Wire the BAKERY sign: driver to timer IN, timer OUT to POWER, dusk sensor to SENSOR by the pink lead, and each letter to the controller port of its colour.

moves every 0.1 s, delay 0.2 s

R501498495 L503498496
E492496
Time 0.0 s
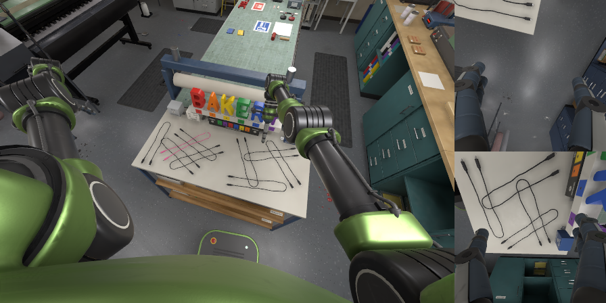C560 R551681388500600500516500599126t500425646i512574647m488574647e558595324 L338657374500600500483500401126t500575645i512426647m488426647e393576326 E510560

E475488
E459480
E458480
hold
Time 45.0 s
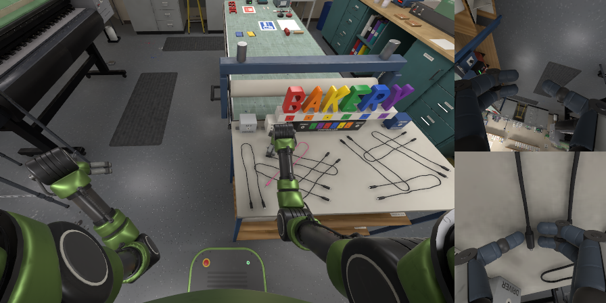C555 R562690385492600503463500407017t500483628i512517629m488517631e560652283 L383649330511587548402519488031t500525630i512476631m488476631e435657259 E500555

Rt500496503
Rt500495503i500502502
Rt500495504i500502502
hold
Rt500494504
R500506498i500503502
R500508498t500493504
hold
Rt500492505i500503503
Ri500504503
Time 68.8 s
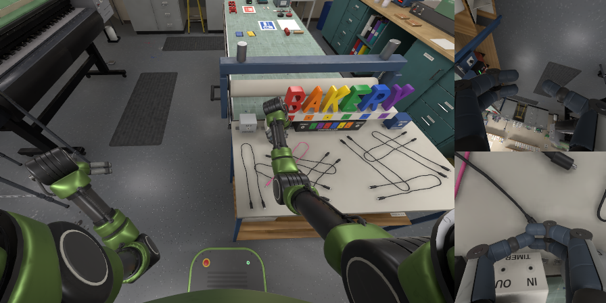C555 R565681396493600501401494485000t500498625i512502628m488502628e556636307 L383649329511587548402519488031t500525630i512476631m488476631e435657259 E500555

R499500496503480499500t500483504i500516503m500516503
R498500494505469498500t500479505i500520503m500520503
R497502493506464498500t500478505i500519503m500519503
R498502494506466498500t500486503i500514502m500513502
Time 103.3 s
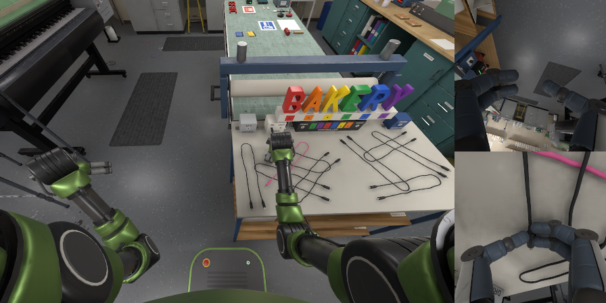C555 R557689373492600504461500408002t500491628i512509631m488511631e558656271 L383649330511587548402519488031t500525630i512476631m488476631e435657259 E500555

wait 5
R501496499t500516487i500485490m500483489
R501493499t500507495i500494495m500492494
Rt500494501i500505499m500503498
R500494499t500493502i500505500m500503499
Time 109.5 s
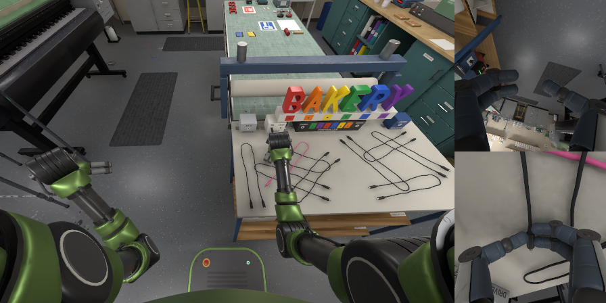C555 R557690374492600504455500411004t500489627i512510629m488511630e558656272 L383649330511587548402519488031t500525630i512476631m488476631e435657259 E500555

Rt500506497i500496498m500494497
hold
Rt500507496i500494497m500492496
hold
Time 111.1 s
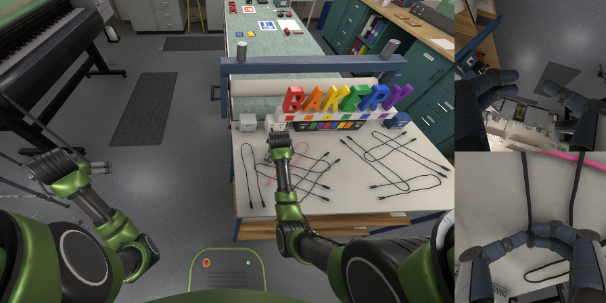C555 R557689374492600503455500411005t500489628i512510630m488511630e558656272 L383649330511587548402519488031t500525630i512476631m488476631e435657259 E500555

hold
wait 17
R500499500
hold
hold
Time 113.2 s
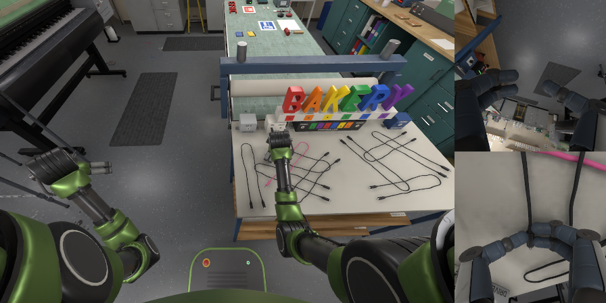C555 R557689374492600503455500411005t500489628i512510630m488511631e558656272 L383649330511587548402519488031t500525630i512476631m488476631e435657259 E500555

hold
hold
R501499499
hold
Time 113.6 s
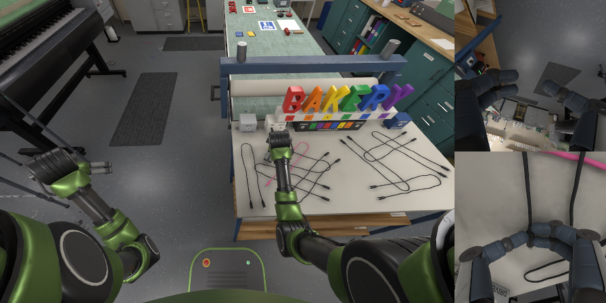C555 R557689374492600503455500411005t500489628i512510630m488511631e558656272 L383649330511587548402519488031t500525630i512476631m488476631e435657259 E500555

hold
hold
hold
hold
R500499499
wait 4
R501498499
hold
hold
hold
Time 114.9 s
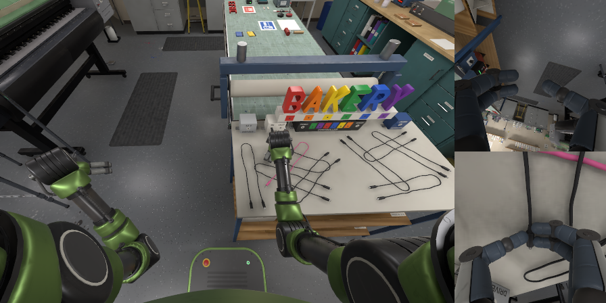C555 R557689374492600503455500411005t500489628i512510630m488510631e558656272 L383649330511587548402519488031t500525630i512476631m488476631e435657259 E500555

hold
hold
hold
hold
hold
hold
hold
R500499499
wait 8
R501498499
hold
hold
hold
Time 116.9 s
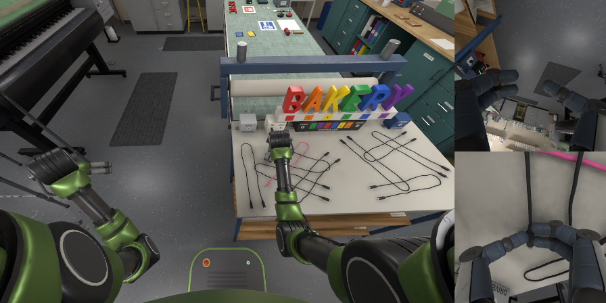C555 R557689374492600503455500411005t500489628i512510630m488510631e558656272 L383649330511587548402519488031t500525630i512476631m488476631e435657259 E500555

hold
R500501500
R500503500
Rt500501500i500500499m500499499
Rt500497500i500504500m500503499
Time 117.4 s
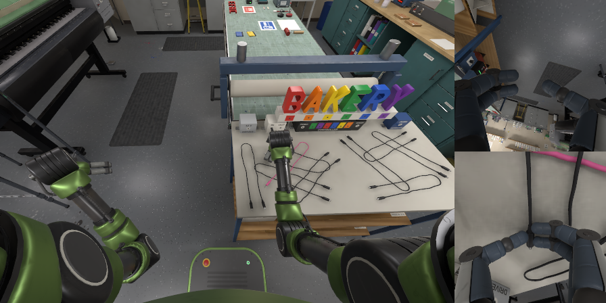C555 R557689374492600503455500411005t500489628i512510630m488510631e558656272 L383649330511587548402519488031t500525630i512476631m488476631e435657259 E500555

Rt500494501i500506501m500506500
Rt500494501m500506500
hold
R501500499
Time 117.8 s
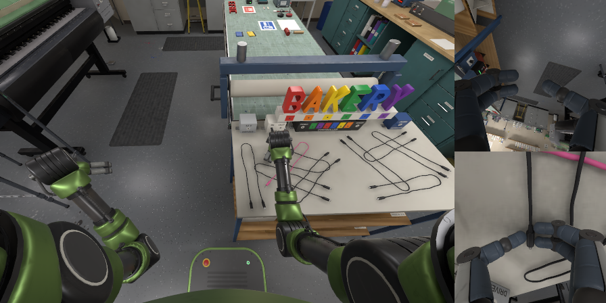C555 R557689374492600503455500411012t500485629i512514630m488514630e558656272 L383649330511587548402519488031t500525630i512476631m488476631e435657259 E500555

R501503498i500501500
R501505497
hold
hold
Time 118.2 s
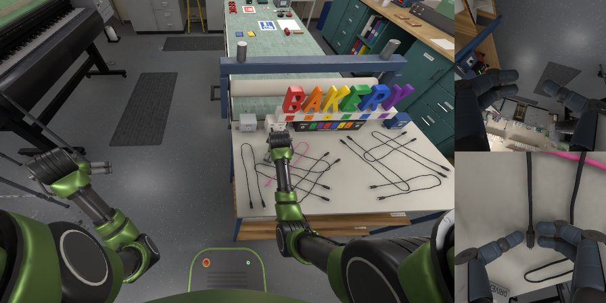C555 R557690374492600504455500411017t500482629i512516631m488517631e558656272 L383649330511587548402519488031t500525630i512476631m488476631e435657259 E500555

hold
R500504498t500503501i500496500m500496500
Rt500504501i500495500m500495500
Rm500495500
Rt500504501i500495500m500495500
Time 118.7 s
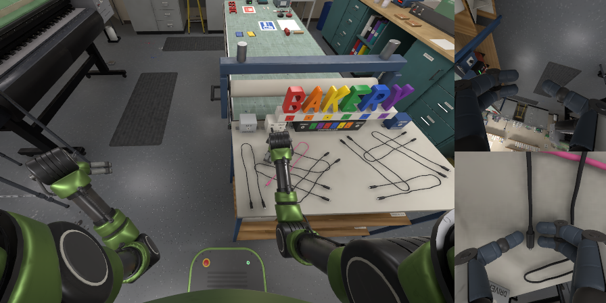C555 R557690374493600504455500411016t500483629i512516630m488516631e558656272 L383649330511587548402519488031t500525630i512476631m488476631e435657259 E500555

Rt500504501i500495500m500495500
Rt500499501i500498500m500499500
Rt500501500m500498499
Rt500504498i500497498m500496498
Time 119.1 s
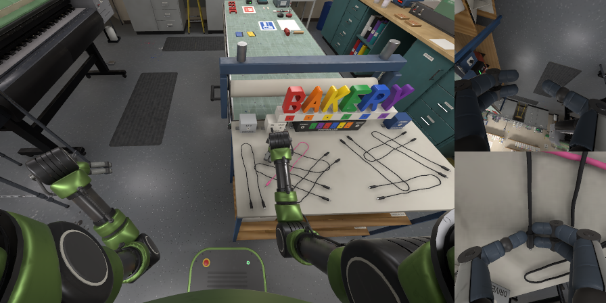C555 R557690374493600504455500411006t500487629i512511631m488511631e558656272 L383649330511587548402519488031t500525630i512476631m488476631e435657259 E500555

Rt500506497i500496498m500495497
hold
Rt500505498
hold
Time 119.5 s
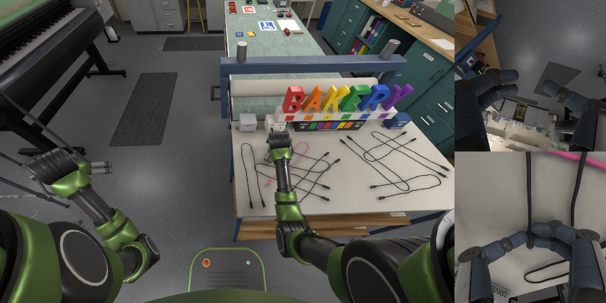C555 R557690374492600504455500411005t500488628i512510630m488511631e558656272 L383649330511587548402519488031t500525630i512476631m488476631e435657259 E500555

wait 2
R501502498
R501500498
R501499499
R501498499
R501496499
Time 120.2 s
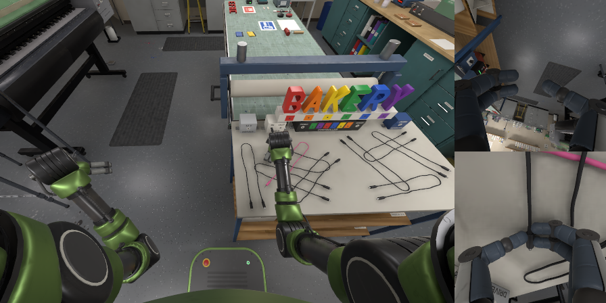C555 R557690374492600504455500411005t500488628i512510630m488510630e558656272 L383649330511587548402519488031t500525630i512476631m488476631e435657259 E500555

R500494499
hold
hold
hold
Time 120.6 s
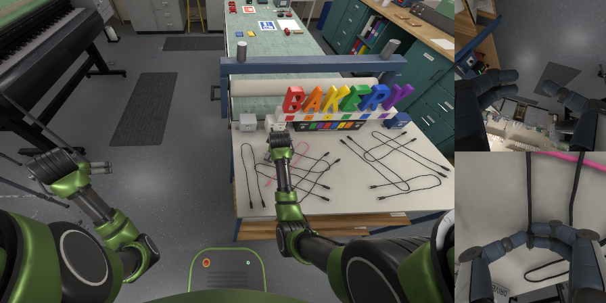C555 R557689374492600503455500411005t500488628i512510630m488510630e558656272 L383649330511587548402519488031t500525630i512476631m488476631e435657259 E500555

hold
R501497499t500503499i500497499m500497499
R501495499
R501494499
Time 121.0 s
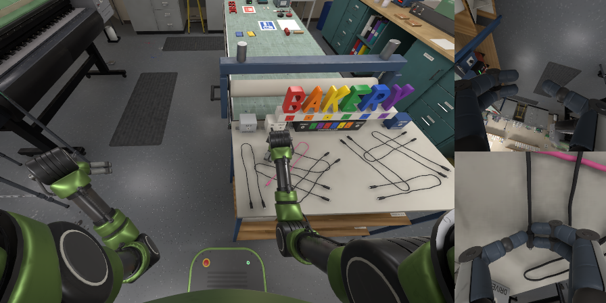C555 R557688374492600503455500411005t500488628i512510630m488510630e558656273 L383649330511587548402519488031t500525630i512476631m488476631e435657259 E500555

R501494499
R500495499
hold
R500498500
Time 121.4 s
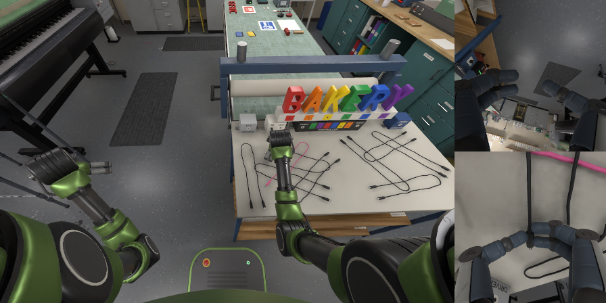C555 R557687374492600503455500411005t500488629i512510631m488510631e558655273 L383649330511587548402519488031t500525630i512476631m488476631e435657259 E500555

hold
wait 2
R501502499
R501505499
R501508499
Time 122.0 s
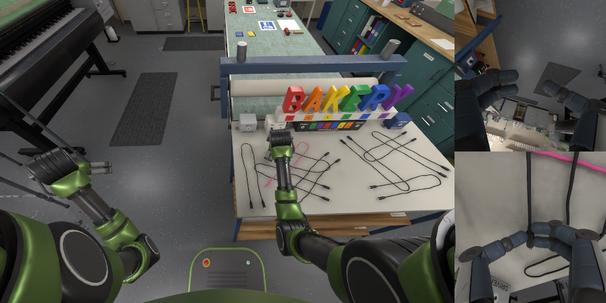C555 R557686374492600503455500411005t500488629i512510631m488510631e558655273 L383649330511587548402519488031t500525630i512476631m488476631e435657259 E500555

R500508499
Rt500501499i500500499m500499499
Rt500497500i500504500m500503500
Rt500494501i500507500m500506500
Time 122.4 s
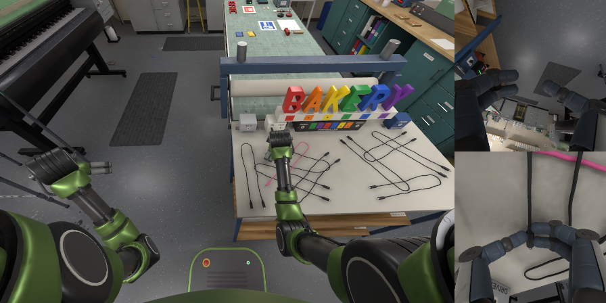C555 R557688374492600503455500411005t500488629i512510631m488510631e558655273 L383649330511587548402519488031t500525630i512476631m488476631e435657259 E500555

R501500499m500506500
hold
hold
hold
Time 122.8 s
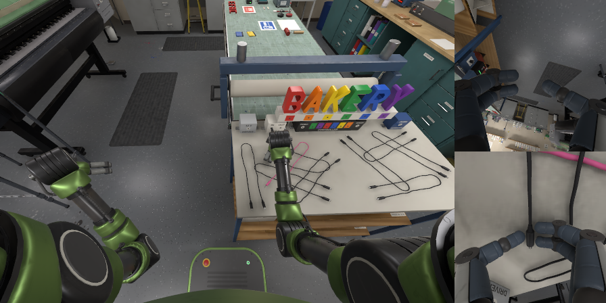C555 R557689374492600503455500411015t500483630i512515631m488515631e558656272 L383649330511587548402519488031t500525630i512476631m488476631e435657259 E500555

R500498499t500496500i500504500m500504500
R500489499t500494500i500506500m500506500
R500477499
R501466499
R501461499
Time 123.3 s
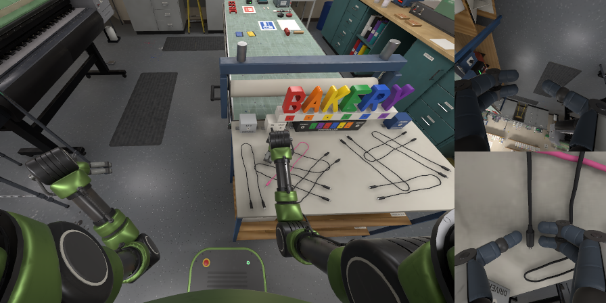C555 R557689374492600503455500411023t500479630i512520631m488520631e558656273 L383649330511587548402519488031t500525630i512476631m488476631e435657259 E500555

R501462499
R500466499
R500476499
hold
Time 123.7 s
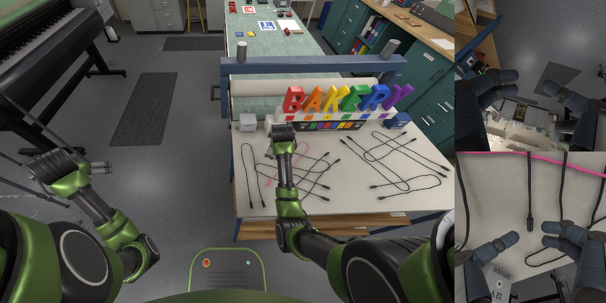C555 R557678374492600504455500411030t500476630i512523631m488523631e558655276 L383649330511587548402519488031t500525630i512476631m488476631e435657259 E500555

hold
hold
hold
hold
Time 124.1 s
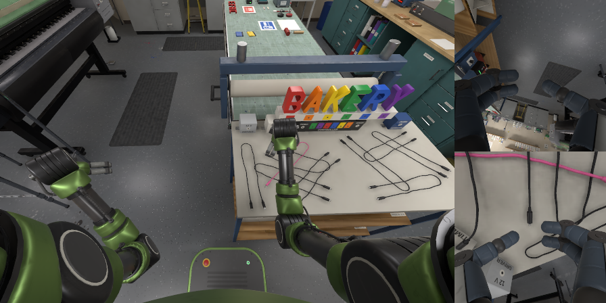C555 R557672374492600504455500411030t500476630i512523631m488523631e558654278 L383649330511587548402519488031t500525630i512476631m488476631e435657259 E500555

Rt500493506i500506506m500506506
Rt500477515i500522515m500522515
Rt500460516i500539516m500540516
Rt500460510i500543509m500543509
hold
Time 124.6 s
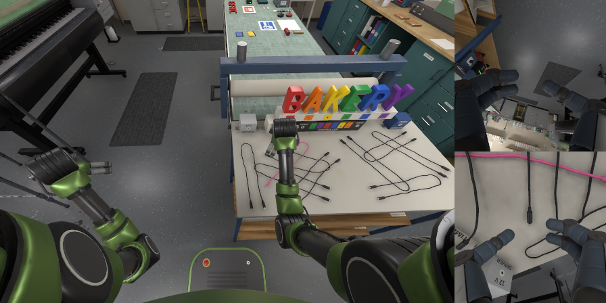C555 R557672374492600503455500411056t500462641i512536642m488536642e558654278 L383649330511587548402519488031t500525630i512476631m488476631e435657259 E500555

Rt500485498i500516498m500515498
hold
Rm500502500
R500501499t500504500i500495500m500495500
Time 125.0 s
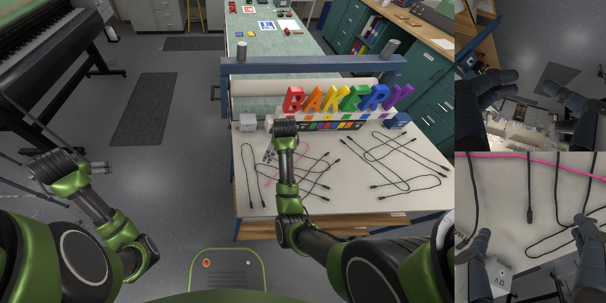C555 R557672374492600503455500411126t500427646i512573647m488572647e558654278 L383649330511587548402519488031t500525630i512476631m488476631e435657259 E500555

R499509500498500496500t500512500i500487500m500487500
R498517500497500492500t500512500
R498516500497500492500t500511500i500489500m500489500
R499510500t500511500i500488500m500489500
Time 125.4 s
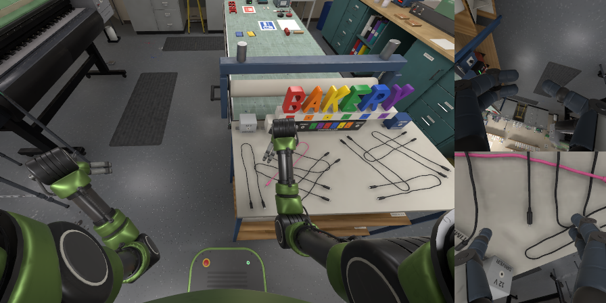C555 R557673374494600503455500411114t500433646i512565647m488564647e558654278 L383649330511587548402519488031t500525630i512476631m488476631e435657259 E500555

Rt500511500i500488500m500488500
Rt500511500i500488500m500489500
Rt500511500i500488500m500488500
Rt500511500i500488500m500488500
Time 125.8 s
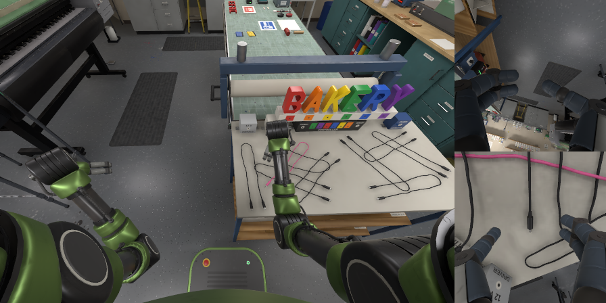C555 R557677374500600500455500411087t500447646i512551647m488551647e556654278 L383649330511587548402519488031t500525630i512476631m488476631e435657259 E500555

Rt500511500i500488500m500488500
Rt500511500i500488500m500488500
Rt500512500i500488500m500488500
Rt500512500i500488500m500488500
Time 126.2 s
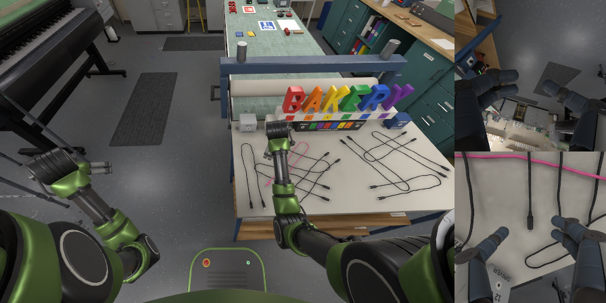C555 R557677374500600500455500411061t500460646i512538647m488538647e556654278 L383649330511587548402519488031t500525630i512476631m488476631e435657259 E500555

Rt500506500i500499500m500497500
Rt500512497i500490498m500490498
Rt500505500i500496500m500496500
Rt500513496i500489497m500490497
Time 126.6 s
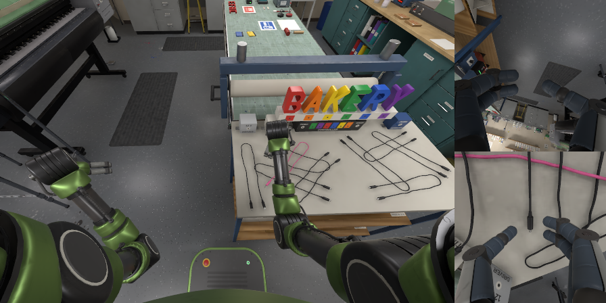C555 R557677374500600500455500411039t500471646i512528647m488527647e556654278 L383649330511587548402519488031t500525630i512476631m488476631e435657259 E500555

Rt500499501i500501501m500501501
Rt500503501i500497501m500497501
Ri500498501m500498501
Rt500501500i500499500m500499500
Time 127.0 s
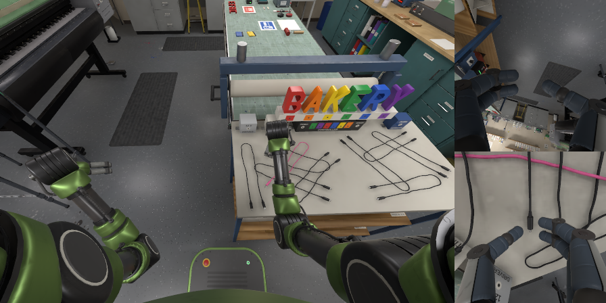C555 R557677374500600500455500411024t500480644i512521646m488521646e556654278 L383649330511587548402519488031t500525630i512476631m488476631e435657259 E500555

Rt500509497i500493498m500493498
R501505499500503500500t500504499i500497499m500497499
R502513498499508500500t500510497i500492498m500492498
R502520498499509500500t500496502i500502501m500501501
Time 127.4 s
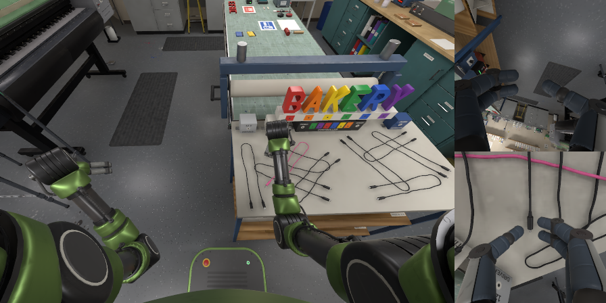C555 R557677374500600500455500411017t500484644i512517646m488518646e556654278 L383649330511587548402519488031t500525630i512476631m488476631e435657259 E500555

R502523498500507500500m500502501
R501520498500504500500
R501516498
R501511499
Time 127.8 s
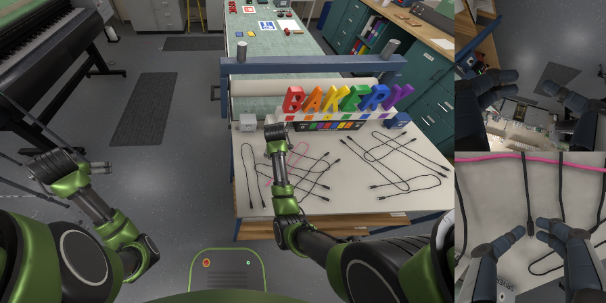C555 R557682374500600500448500414015t500484645i512516646m488516646e556654277 L383649330511587548402519488031t500525630i512476631m488476631e435657259 E500555

R501508498
hold
hold
hold
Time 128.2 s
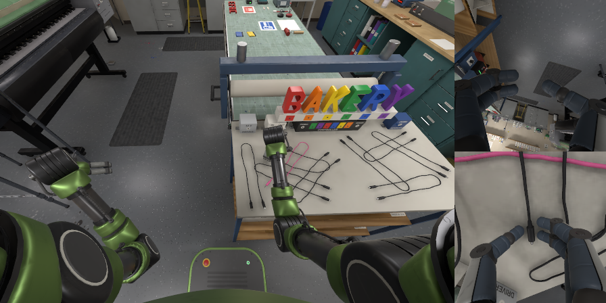C555 R558686374500600500447500415019t500482645i512518646m488517646e556654276 L383649330511587548402519488031t500525630i512476631m488476631e435657259 E500555

R501506498t500498501
R500507498i500500501
Rm500501501
Rt500503501i500497501m500497501
R501507498t500504500i500496500m500496500
R501508498t500505500i500495500m500495500
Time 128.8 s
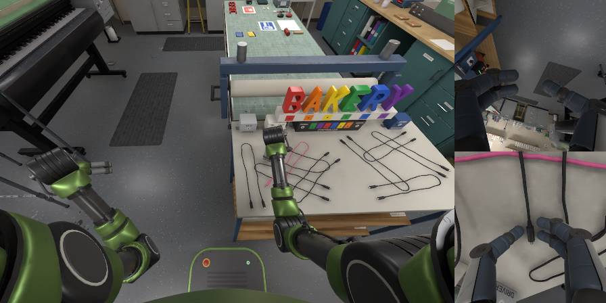C555 R558686374500600501447501415019t500482645i512518646m488517646e557654276 L383649330511587548402519488031t500525630i512476631m488476631e435657260 E500555

Rt500506500i500495500m500495500
Ri500495500m500495500
Rt500505500i500496500m500495500
Rt500505500i500495500m500495500
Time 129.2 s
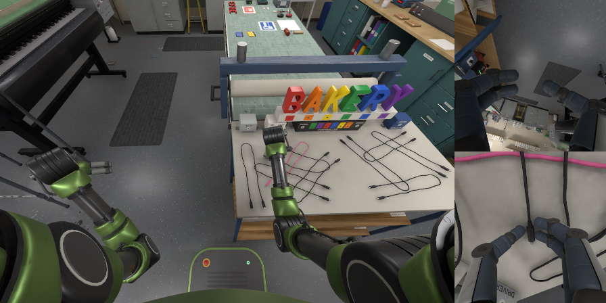C555 R558686374501600501447501415012t500484645i512513646m488513646e556654276 L383649330511587548402519488031t500525630i512476631m488476631e435657259 E500555

Rt500501500i500495500m500501500
Ri500495500m500501500
Rt500505498i500498499m500496499
Rt500513494i500493496m500490496
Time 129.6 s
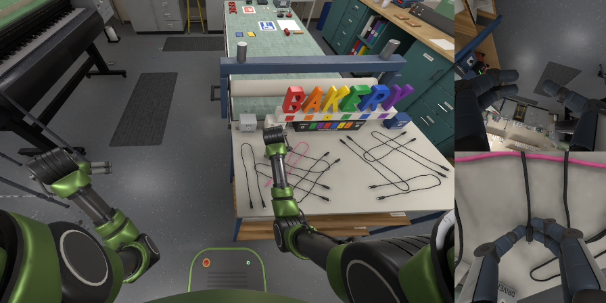C555 R558686374501600501447502415007t500485646i512509647m488510647e556654276 L383649330511587548402519488031t500525630i512476631m488476631e435657260 E500555

Rt500521490i500487493m500484493
Rt500522490i500486493m500484493
hold
Rt500520491
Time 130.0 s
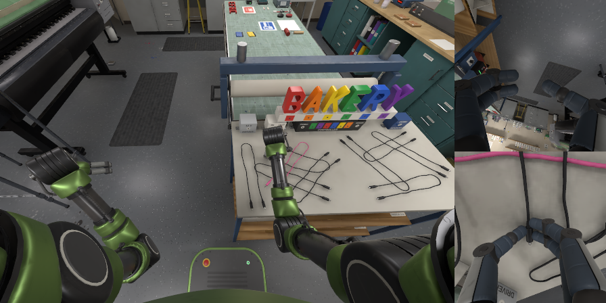C555 R558686374500600501447501415004t500487645i512507646m488509646e557654276 L383649330511587548402519488031t500525630i512476631m488476631e435657260 E500555

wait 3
R500505498
R500503498
R500501499
R500499499
R500497499
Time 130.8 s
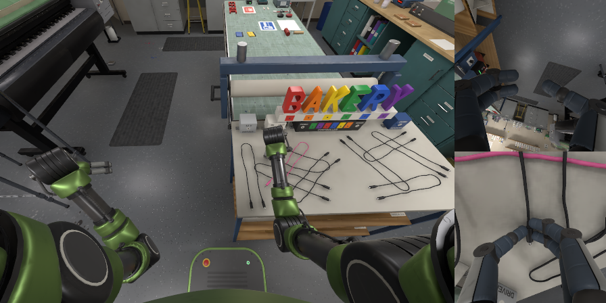C555 R558686374500600500447500415003t500488644i512507645m488509646e556654276 L383649330511587548402519488031t500525630i512476631m488476631e435657260 E500555

R500496499
hold
R501496499t500514494i500490495m500487494
R501498499t500510496i500493497m500490496
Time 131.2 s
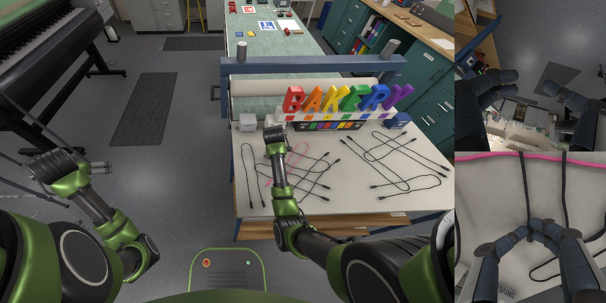C555 R557685374500600500447500415003t500489644i512507646m488510647e556654276 L383649330511587548402519488031t500525630i512476631m488476631e435657259 E500555

Rt500506498i500496498m500493497
Rt500504499i500497499m500495498
hold
hold
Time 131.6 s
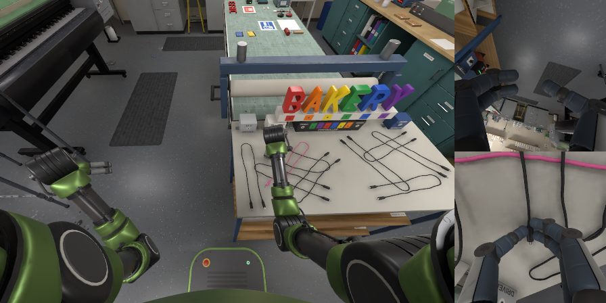C555 R557685374500600500447500415004t500488644i512508646m488510647e556654276 L383649330511587548402519488031t500525630i512476631m488476631e435657259 E500555

R500497499
R500495499t500506498m500494498
R500494499
R501494499t500507497i500495498m500493497
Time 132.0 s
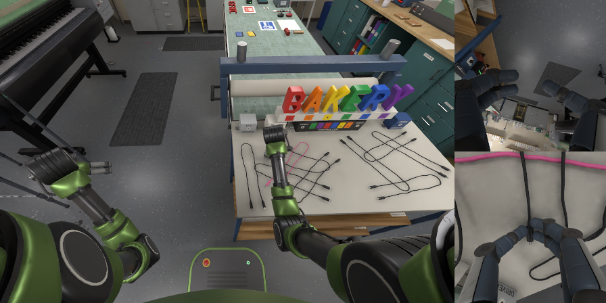C555 R557685374500600500447500415005t500488645i512509646m488510647e556654276 L383649330511587548402519488031t500525630i512476631m488476631e435657259 E500555

hold
R501497499t500504499i500497499m500495498
hold
hold
